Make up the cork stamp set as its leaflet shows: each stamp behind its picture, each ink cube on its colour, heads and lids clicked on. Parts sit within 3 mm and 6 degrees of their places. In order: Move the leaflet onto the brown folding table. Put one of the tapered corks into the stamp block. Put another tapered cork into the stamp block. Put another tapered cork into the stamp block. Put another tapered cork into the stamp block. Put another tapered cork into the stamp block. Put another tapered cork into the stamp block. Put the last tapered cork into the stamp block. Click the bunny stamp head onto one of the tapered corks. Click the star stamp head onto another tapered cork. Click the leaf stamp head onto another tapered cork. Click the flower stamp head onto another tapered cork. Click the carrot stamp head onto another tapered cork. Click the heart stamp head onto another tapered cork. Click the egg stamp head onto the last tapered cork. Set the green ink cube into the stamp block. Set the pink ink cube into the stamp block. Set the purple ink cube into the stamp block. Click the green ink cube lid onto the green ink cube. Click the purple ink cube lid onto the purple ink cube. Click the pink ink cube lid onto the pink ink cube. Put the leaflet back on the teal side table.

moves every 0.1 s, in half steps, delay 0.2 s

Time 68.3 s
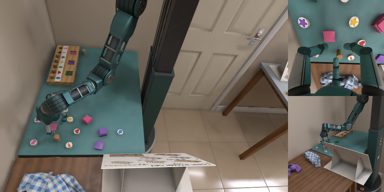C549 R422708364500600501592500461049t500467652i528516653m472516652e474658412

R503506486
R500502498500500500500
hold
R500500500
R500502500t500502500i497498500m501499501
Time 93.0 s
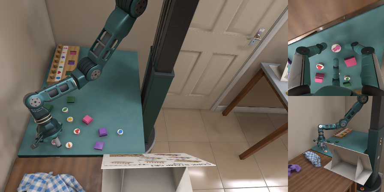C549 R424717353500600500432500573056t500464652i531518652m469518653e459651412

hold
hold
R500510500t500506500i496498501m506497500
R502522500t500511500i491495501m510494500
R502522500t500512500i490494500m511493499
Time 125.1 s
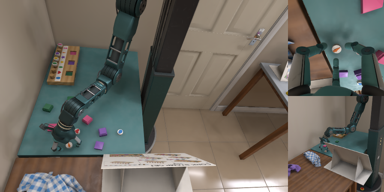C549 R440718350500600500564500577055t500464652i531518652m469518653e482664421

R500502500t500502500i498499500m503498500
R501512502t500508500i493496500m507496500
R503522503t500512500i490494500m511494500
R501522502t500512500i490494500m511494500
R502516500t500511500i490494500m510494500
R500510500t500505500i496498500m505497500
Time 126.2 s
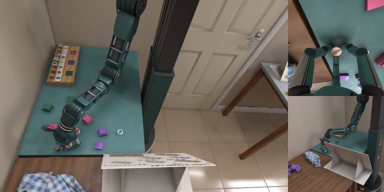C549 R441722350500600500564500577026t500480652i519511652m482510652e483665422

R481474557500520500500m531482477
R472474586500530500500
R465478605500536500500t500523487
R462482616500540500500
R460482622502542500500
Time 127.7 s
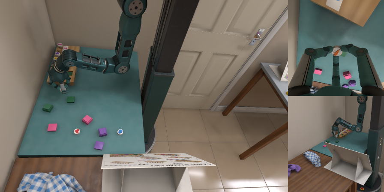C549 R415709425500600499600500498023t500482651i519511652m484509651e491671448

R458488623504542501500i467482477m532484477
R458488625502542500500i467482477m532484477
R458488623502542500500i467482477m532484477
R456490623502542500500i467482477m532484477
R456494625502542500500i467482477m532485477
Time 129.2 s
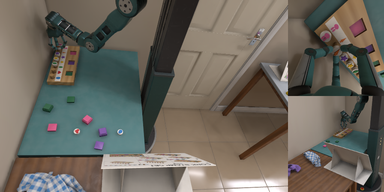C549 R386706512500600499549499413023t500482651i519511652m484509651e454656470

R498500500502502500500i467482477m533486477
R498500500500510500500i467482477m533486477
R498500500500520500500i466482476m533486477
R500502502500528500500t501522488i466482476m533486477
R500502502500532500500t501522488i466482476m533486477
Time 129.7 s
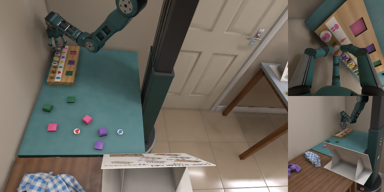C549 R386706512500600500547500412023t500482651i519511652m484509651e454656469

R500502500500532500500t501522488i466482476m533486477
R498502500500528500500i466482476m533486477
R498506500500516500500i466482476m533486477
R500510498t501521488i466482476m533486477
R500514500t501521488i466482476m533487477
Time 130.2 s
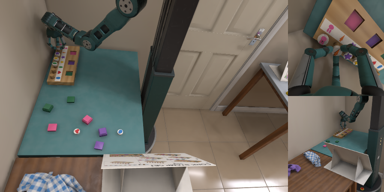C549 R385706512500600500520500402023t500482651i519511651m484509651e450654470

R500516500t501521488i466482476m533487477
R500518500i466482476m533487477
R500520498i466482476m533487477
R500524498t501521489i466482476m533487478
R500526498t501521489i466482476m533487478
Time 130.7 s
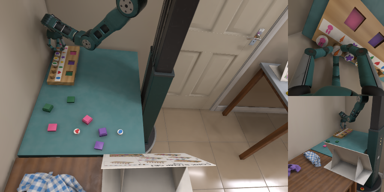C549 R385709512499600500518500402023t500482651i519511651m484509651e450653470

R500524498t501521489i466482476m533487478
Rt501521489i466482476m533487478
Rt501520489i466482476m533488478
Rt501520489i466482476m533488478
R500516498t501516492i473486484m525489485
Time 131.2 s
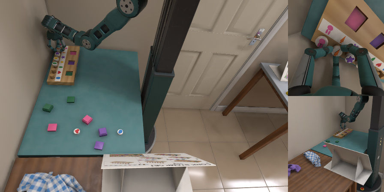C549 R385710512499600500518500402023t500482651i520511651m484509651e449653470

R500512498t500505498i490495496m510497496
R500508498t500499500i500500501m500500501
R500506498t500499500i501500500m499501500
R501502496t500499500
R501496496
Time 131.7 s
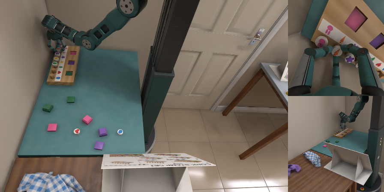C549 R385710512499600500518500402025t500481651i521512652m483510651e450654470

R500492498
R500488500
R500486500t500500499
R500482500
R502482500
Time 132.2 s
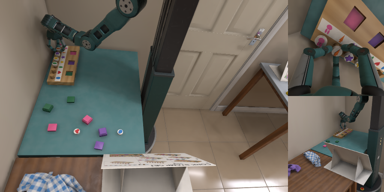C549 R385709511500600500518500402028t500480651i522513652m482510652e450654469

R500488500t500501500i498499499
hold
R500500500
hold
Rm501499499
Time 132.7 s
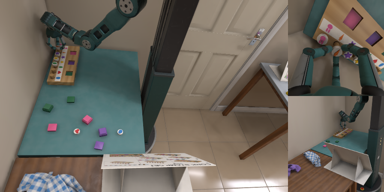C549 R385706511500600500519500402028t500480651i522512652m482510652e450654469

R500504502i498499499
R500510502
R500514502
R500516500500498500500
R500514500
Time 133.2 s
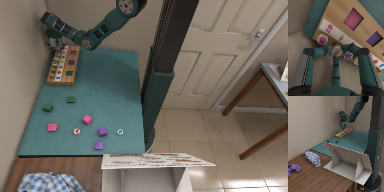C549 R385706512500600500519500402028t500480651i521512652m482510651e450654470

R500512500500500500500m502499500
R500508500
R500506500
Rm502499499
hold
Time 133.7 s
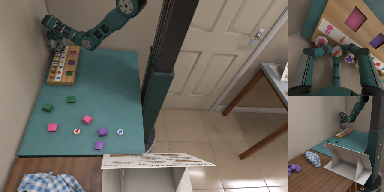C549 R385710512500600500519500402027t500480651i521512652m482510651e450654470

Ri498499499
Rt500502499
Rt500499499i500500499m499501499
R500500498t500497500i501501500
R501498496m498501500
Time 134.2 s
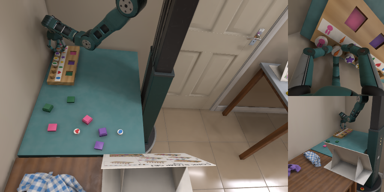C549 R385711512500600500519500402027t500480651i522512651m482510651e450654470

Ri501501500m498501500
R500496498t500497501i501501501m496502501
R500494500t500496501m496502501
R500490500t500496501
R500482500m498501501
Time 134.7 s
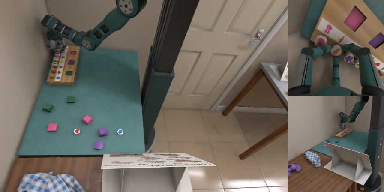C549 R385710511500600500519500402032t500477651i523513651m480512651e450654469

R500480500t500499501
R500488500t500499501i501500500m499501501
hold
hold
hold
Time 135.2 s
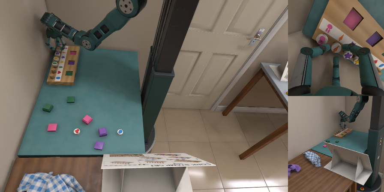C549 R385706511500600500519500402039t500472653i524514652m476514653e450654469

R505490487503506505500t500495500i505503500m495503500
R514482470506516510500t500492500i507504500m493504500
R524486446506530518500
R532494422508542527500
R542500401503552536500
R549504389497560545500
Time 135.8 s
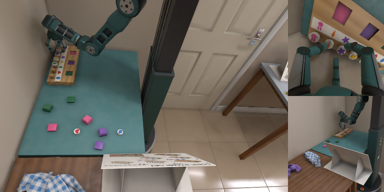C549 R389704503489599504502505400054t500465653i530517652m470517653e455658464

R552506385488560546500
R550508387479558548500
R549508391469552548500
R548508393461548546500
R546506394453544539500
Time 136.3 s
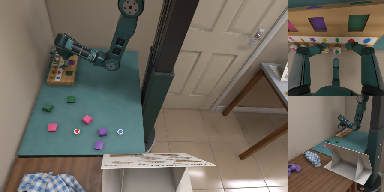C549 R401704473453588511451485414055t500464653i531518652m469518653e480669451

R546508392442540535500
R547508390432538522500
R547510388426536508500
R546512386425534493500
R546512386426534481500
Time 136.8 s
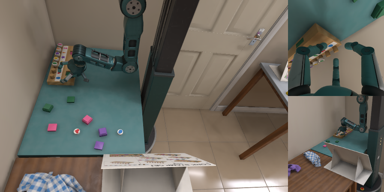C549 R414705443430572495436435460055t500464653i531518652m469518653e503671451

R544510385430536468500
R544510385437536457500
R541510387452538446500
R538510392463540441500
R535510397478542441500
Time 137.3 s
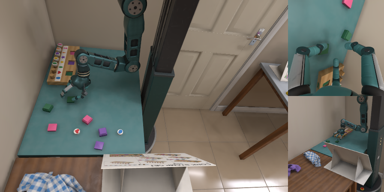C549 R427708412445579473417450526055t500464653i531518652m469518653e506670453

R534510401492544442500
R534510399502546445500
R536512400510548451500
R535514406517548459500
R530518417519544468500
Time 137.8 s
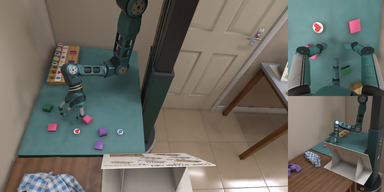C549 R437711388477595480421494561055t500464653i531518652m469518653e490670445

R522522438516534479500
R514524460509522488500
R507516481503510495500
hold
hold
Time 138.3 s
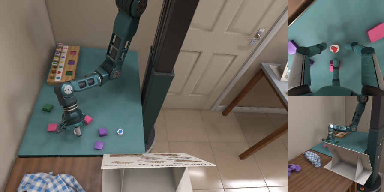C549 R445717369499600500448499585055t500464653i531518652m469518653e481667432

hold
R501512502t500506500i496497500m505497500
R503522503t500512500i491495500m510494500
R503522503t500512500i490494500m511494500
R501516502t500512500i490494500m511494500
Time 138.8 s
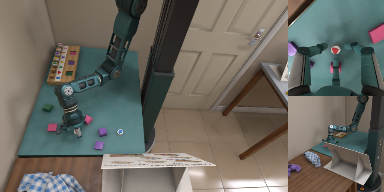C549 R445719369500600500448500585050t500467653i529517652m471517653e481667432

R500510500t500505500i491495500m505497500
R500506500t500505500i496498500m505497500
Rt500505498i495497497m507496497
R498506501t500516492i482490489m519489489
R491498504498494501500t500524487i472484481m529483480
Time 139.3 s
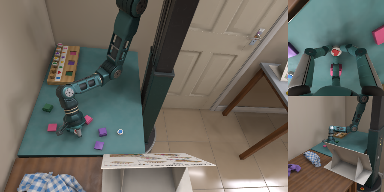C549 R446722369500600500448500585027t500479653i519511653m481511653e481667433

R483488510492484506500t500523487i472484481m529483480
R470480519486468513500t500525486i470483479m531482478
R457478530482454522500t500525485i469482478m531482477
R446480540481444532500
R441482545483436541500
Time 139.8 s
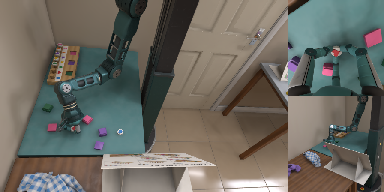C549 R440719372493599491433502574023t500482652i518510651m483510652e481668435

R438482548490434549500
R439482553498436555500
R442482557507438560500
R443480562517440564500
R441480568532440562500
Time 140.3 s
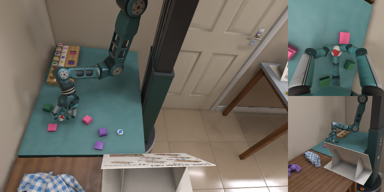C549 R423714385464587468408471526023t500482651i518510651m483510652e483669441

R441482576545442557500
R440482582558442548500
R444482583569442538500
R448482584572442525500
R451484585571444512500
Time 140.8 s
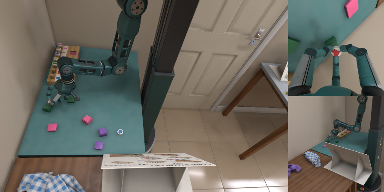C549 R408709403442575467433433466023t500482651i518510651m483510652e487670445

R458486582567446497500
R464490577564446485500
R468492578557444479500
R471492579550442476500
R475492580542440474500
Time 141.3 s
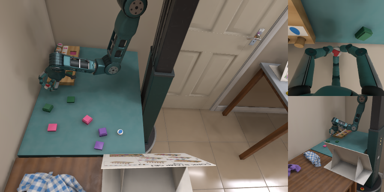C549 R396705428453588488479476405023t500482651i518510651m483510652e479668442

R479492583534436472500
R484496585526434470500
R487498581521436468500
R492500572513442472500
R494502563506450477500
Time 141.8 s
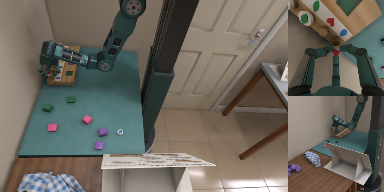C549 R391704451483598498536505407023t500482651i518510651m483510652e471666445

R499504545503466482500
R499504527501480490500
R499502510501490496500
R501500502
hold
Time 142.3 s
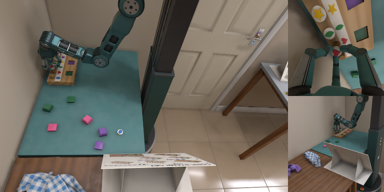C549 R390705464500600499565500424022t500482651i518510651m483510652e466665450

R500500500500500502500
hold
hold
R502500500500492500500
R502504500500482500500
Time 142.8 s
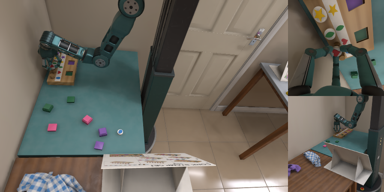C549 R390705464499600500567500425022t500482651i518510651m483510652e466665450

R502510500500480500500
R502514500500482500500
R500518500500488500500
R500518500
R500516500
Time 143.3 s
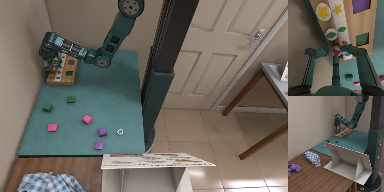C549 R391707464500600500576500435022t500482651i518510651m483510652e468666451

R502520500
R502524500
R502526500
hold
hold
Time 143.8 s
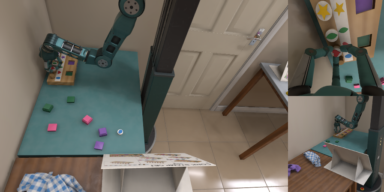C549 R391710464499600500577501437022t500482651i518510651m483510651e469666451

R502510500t500519490i475486485m525486485
R500506500t500507497i491495496m509495496
R500502500t500499500i500500501m500500501
R500498500t500499500i501500500m499500500
R502496500t500499500i501501500m499501500
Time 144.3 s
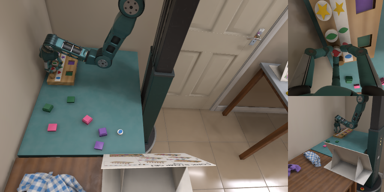C549 R391710464499600500577500437024t500482651i519511651m482510652e469666451

R502490499t500498499i501501499m499501499
R508476492t500494500i504503500m496502500
R519464482t500486500i510506500m489506500
R542470465500502498500t500487501
R561482447t500491501
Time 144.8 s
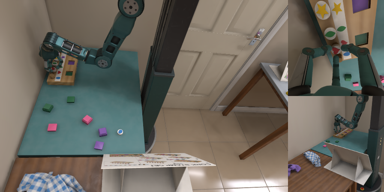C549 R392706463499600500577500437033t500476651i522513652m479512652e469666451

R577494433
R590504424500498500500m498501500
R594510423500494500500
R593510421499492498500
R593510421499488498500
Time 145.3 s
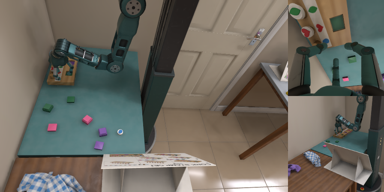C549 R412704446499600501578501437054t500465652i530518652m469518652e484670448

R593510421499484498500
R593510421499480498500
R590510422498476500500
R587510425498474500500
R583510426499472498500
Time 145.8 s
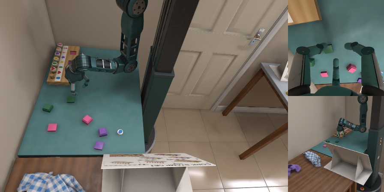C549 R438706425499600501586501449055t500464652i531518652m469518652e501671453

R580510428499468498500
R582512428499466498500
R585512427497464497500
R588514423499464498500
R590516422499464498500
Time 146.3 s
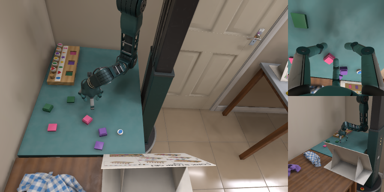C549 R461708406499600501597501476055t500464652i531518652m469518652e502670460

R593516419499466496500
R594516417499470496500
R593518419499474498500
R585518427499478498500
R572516438499484498500
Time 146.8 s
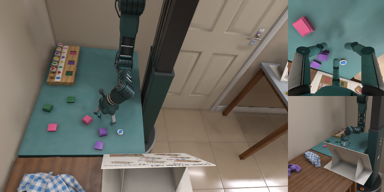C549 R486713385499600500600501506055t500464652i531518652m469518652e497671451

R551518455499490498500
R530516473
R514510487
hold
hold
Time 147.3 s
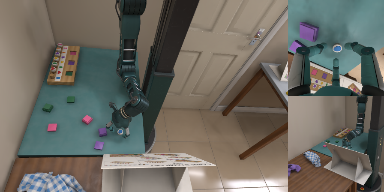C549 R500717373500600500599500516055t500464652i531518652m469518652e501670439

hold
R501512502500498500500t500505500i496498500m504498500
R501522504t500511500i491495500m509495500
R501522504t500512500i491495500m510494500
R500516502t500512500i491495500m510494500
R500510500t500505500i491495500m509495500
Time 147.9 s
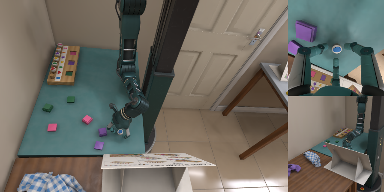C549 R501720373500600500598500517047t500469652i527516652m472516652e501670439

R500506500t500505500i497498500m504498500
Rt500501500i500500499m501500500
R498500501t500511495i488493494m512493494
R490492508500502500500t500520489i476486485m524486485
R477482517500504500500t500526485i468482478m532482477
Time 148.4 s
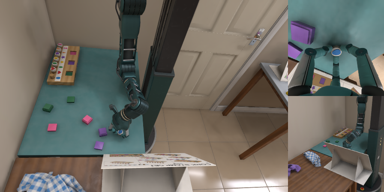C549 R501722373500600500598500517027t500480653i520511652m481511653e501670440

R454476534500508500500t500525485m531482477
R433476551500514500500
R416476563500520500500
R404476570500526500500
R399476573502530500500
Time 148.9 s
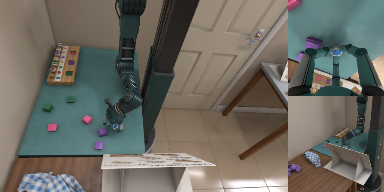C549 R493718379500600500599500513023t500482651i518510651m483510651e498671447

R401478574501532502500
R403478572501534502500
R404478570501536502500
R406482569501534502500
R406484567501532502500
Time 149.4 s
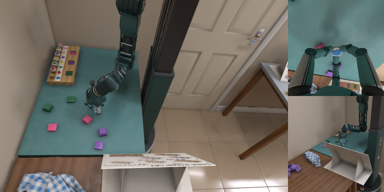C549 R464711400501600499598499483022t500482651i518510651m483510651e500670458

R404484568501530502500
R402486570501528502500
R401488572502524500500
R399490573504520501500
R397492573503516503500
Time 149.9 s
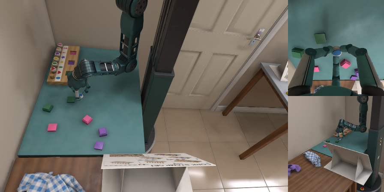C549 R438706418501600499589499455022t500482651i518510651m483510651e500671452

R397494573501514502500
R396496575501510502500
R399500573501506502500
R407500565
R422500554
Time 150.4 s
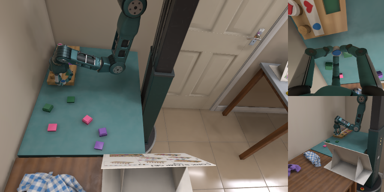C549 R411705438501600499581499442022t500482651i518510651m483510651e484670446

R445502538
R465502522
R483500510
hold
hold
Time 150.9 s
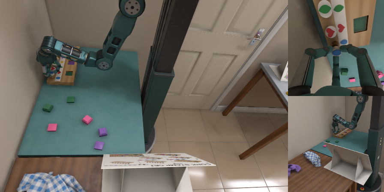C549 R392705451501600500581499441022t500482651i518510651m483510651e469666447

hold
R502508500500504500500
R502518500500508500500
R502520500
R500516500
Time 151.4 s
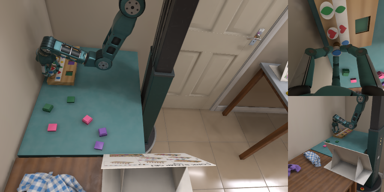C549 R392706452500600500580500440022t500482651i518510651m483510651e469666447

R500516500
R502520500
R502524499
R500524498
R500522498
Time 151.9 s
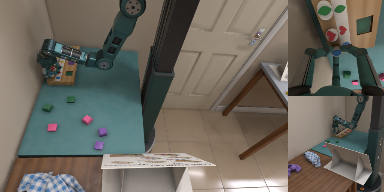C549 R392709452499600500579501438022t500482651i518510651m483510651e470666447

hold
R502516499
hold
hold
R500512500t500517492i477487487m523488487
